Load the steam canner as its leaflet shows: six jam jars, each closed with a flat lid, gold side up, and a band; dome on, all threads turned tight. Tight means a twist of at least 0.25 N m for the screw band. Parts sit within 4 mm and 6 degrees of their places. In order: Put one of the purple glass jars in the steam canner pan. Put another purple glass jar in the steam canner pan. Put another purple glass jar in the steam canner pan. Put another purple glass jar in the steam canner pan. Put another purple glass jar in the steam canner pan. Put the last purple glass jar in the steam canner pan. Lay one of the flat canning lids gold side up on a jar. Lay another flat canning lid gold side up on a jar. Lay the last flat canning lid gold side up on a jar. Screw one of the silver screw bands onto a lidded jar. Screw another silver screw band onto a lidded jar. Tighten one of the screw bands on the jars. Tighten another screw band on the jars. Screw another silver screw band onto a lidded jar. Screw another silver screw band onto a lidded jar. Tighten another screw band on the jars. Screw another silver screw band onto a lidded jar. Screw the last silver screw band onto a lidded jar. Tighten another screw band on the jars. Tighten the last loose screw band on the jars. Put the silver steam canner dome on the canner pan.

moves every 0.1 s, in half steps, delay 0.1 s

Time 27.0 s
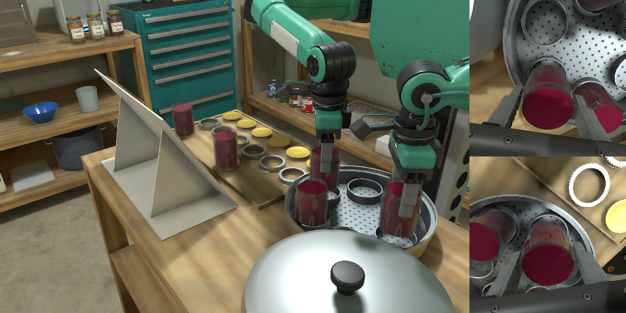C529 R539611435500600500516500599065e514540524 L564609396500600500516500599065e655547377

R503532504 L503532504
R503536504 L503534504e490508501
R503528504 L502528502
R503516504 L501516504
R503508504 L501508504
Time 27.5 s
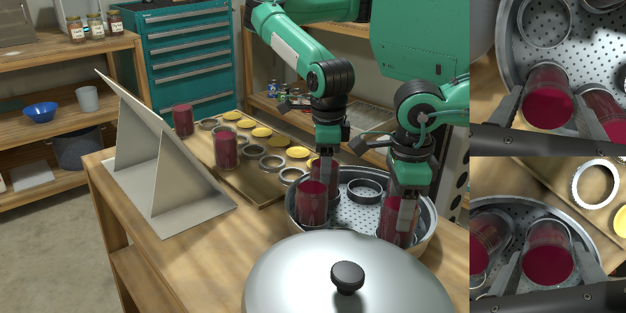C529 R539618435500600500516500599065e514545524 L564617396500600500515500599065e655549377

L501500504
hold
hold
R499500504500500502514 L501500504502500500514
L499498504
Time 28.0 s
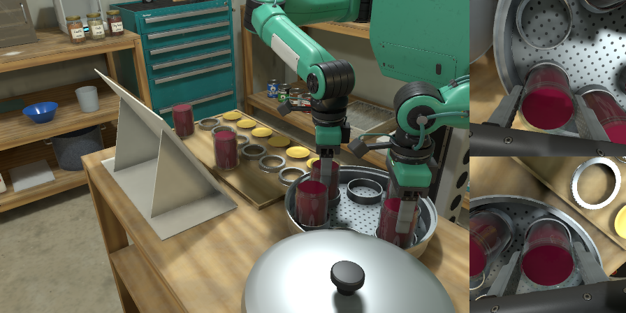C529 R540619436500600500516500599065e513545524 L564618397499600500515501599065e655549377

R499498504
hold
hold
L503494504
R502492502 L502490502
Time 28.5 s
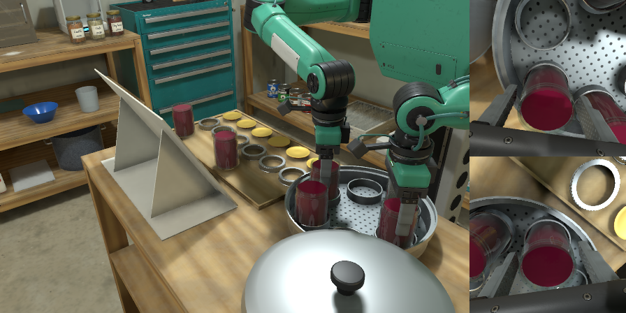C529 R539619436500600500516500599079e513545524 L564618397499600500515500599079e654549377

R500482502 L500480502
R501460504 L500460502
R501442504 L501444504
R499440504 L499444504
R495454509 L493452509
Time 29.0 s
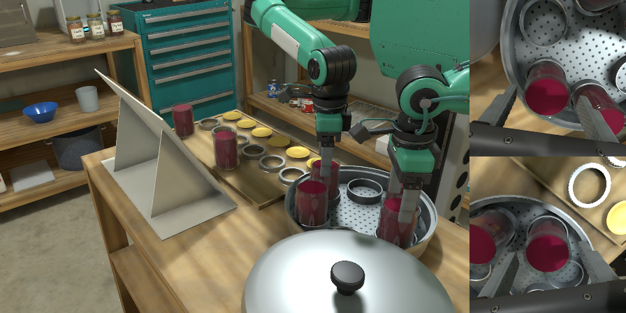C529 R539611436500600500516500599079e513541524 L564610397499600500515500599079e655547377

R479474527 L481472523
R460488546 L463488541
R435496571 L442496562e425494512
R419498589 L428496580e404490521
R410498601e455498603 L419498589
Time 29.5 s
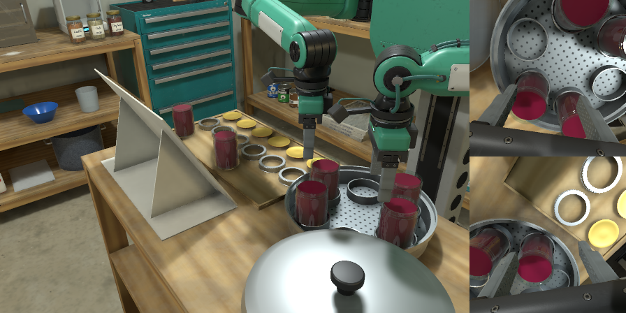C529 R529606447499600500516500599079e508538534 L554605406500600501516499599079e646545378

R409500605e462496606 L417498590
R409496603 L417496590
R409498603502500500500 L419500591
R409498603 L417498592
R407498603 L417498590498500500500
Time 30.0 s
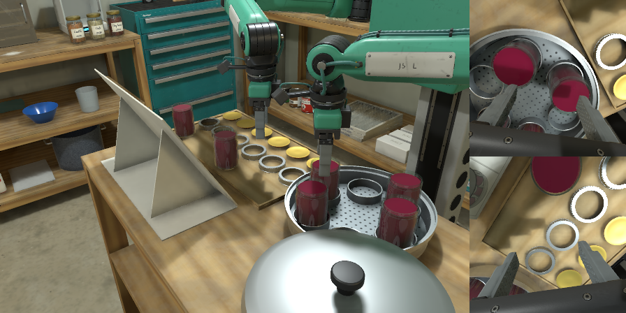C529 R505606473500600500515500599079e498537562 L533605430500600501515499599079e619544387

R407500605 L417498590e398500570
R409498603 L417498590e405498575
R409498603 L415496590e412500580
R411498603e507502582 L417498590
R410498601 L419498587
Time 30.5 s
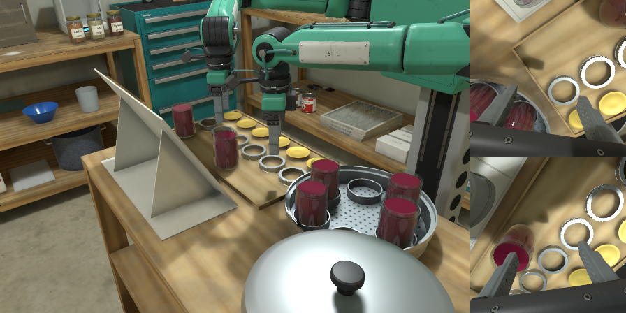C529 R481606499500600500515500599079e497539589 L511605453501600500515500599079e594544405

R409496601 L419498589
R412498600 L419498587
R416498596 L420498583
R428498582 L433498569499500504500e449504606
R444500564 L449500555
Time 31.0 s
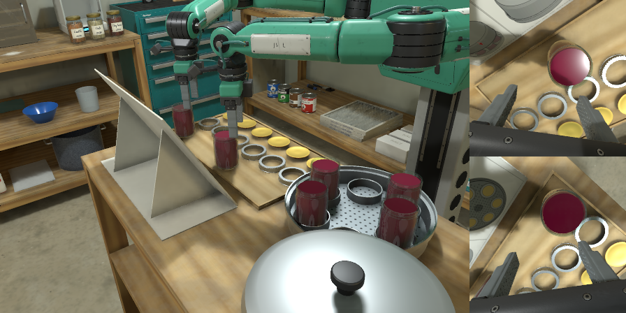C529 R457606525500600500516500599079e500541607 L489605476501600500515500599079e575546432

R467500539 L468502532
R484500518 L486504514
R497498504 L498502500
R502498500500500500500
L504498499
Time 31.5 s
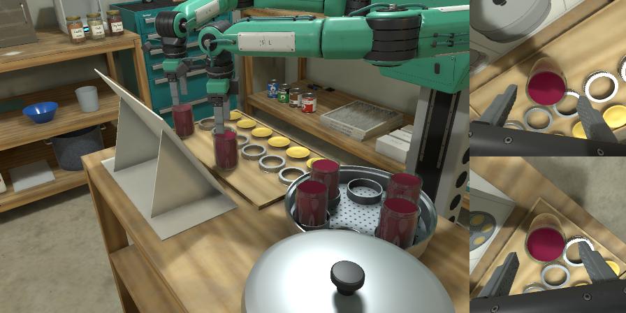C529 R450607533500600500515500599079e501542611 L483606483500600500515500599079e569547445

hold
hold
hold
R504496497 L504498497
R505496493 L505498495
L505500495
